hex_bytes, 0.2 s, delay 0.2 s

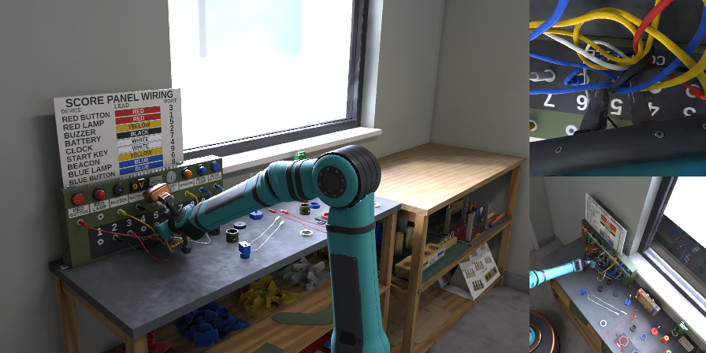R -338 590 1440, -59 33 73, -67 31 -68, 25. Camera 1508, 0 28 96, 100 -1 0

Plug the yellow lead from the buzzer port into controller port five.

82F7E16CD7DA83782EC6A
